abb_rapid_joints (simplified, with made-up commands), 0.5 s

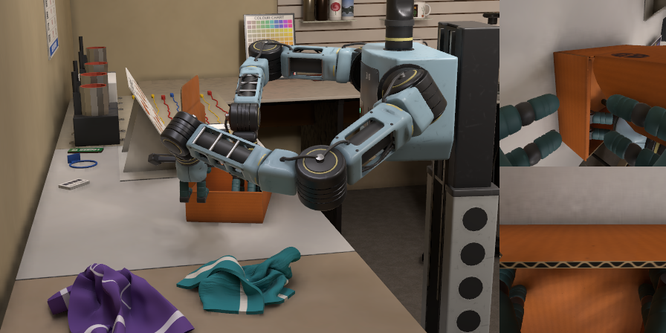R joints 95 26 -110 108 89 -71 1, 400 -49 15, 0 0 -100, 15 99 0, 112, tips 19 -67 131, 19 66 131, -19 66 131, -19 -67 131. L joints 57 36 -52 85 -77 80 -62, 507 63 108, -12 -72 -68, -11 -67 73, 36, tips 19 26 110, 19 -26 111, -19 -26 111, -19 27 111. Torso joints 650. Base. Camera 458 1659 575, -4 -96 -26, -100 4 -2
T_ROB_R: MoveAbsJ [95.4,25.7,-110.2,108.1,88.7,-71.3,0.6], v10, fine, tool0;
T_ROB_R: g_MoveTo 111.7;
T_ROB_R: Set_thumb [19.1,-66.9,130.9];
T_ROB_R: Set_index [18.6,66.2,131.4];
T_ROB_R: Set_middle [-18.6,65.9,131.4];
T_ROB_R: Set_ring [-18.6,-66.9,130.9];
T_ROB_L: MoveAbsJ [56.8,36.1,-51.7,84.7,-77.1,80.1,-62.0], v10, fine, tool0;
T_ROB_L: g_MoveTo 36.3;
T_ROB_L: Set_thumb [18.6,26.2,110.5];
T_ROB_L: Set_index [18.6,-26.3,110.8];
T_ROB_L: Set_middle [-18.6,-26.2,110.6];
T_ROB_L: Set_ring [-18.6,26.8,111.1];
Set_torso [649.7];
Set_base [0.0,0.0,0.0];

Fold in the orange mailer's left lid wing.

T_ROB_R: MoveAbsJ [94.7,25.3,-110.8,107.4,88.3,-70.9,0.4], v10, fine, tool0;
T_ROB_R: Set_thumb [18.1,-65.8,131.0];
T_ROB_R: Set_index [18.6,66.1,130.4];
T_ROB_R: Set_middle [-18.6,65.8,130.4];
T_ROB_R: Set_ring [-18.6,-65.6,131.2];
T_ROB_L: MoveAbsJ [55.0,36.1,-53.1,93.0,-79.6,76.1,-55.0], v80, fine, tool0;
T_ROB_L: g_MoveTo 36.4;
T_ROB_L: Set_thumb [18.6,26.8,110.3];
T_ROB_L: Set_index [18.6,-26.5,110.5];
T_ROB_L: Set_middle [-18.6,-26.5,110.7];
T_ROB_L: Set_ring [-18.6,27.6,111.5];
Set_torso [648.7];
Set_base [0.0,0.1,0.0];
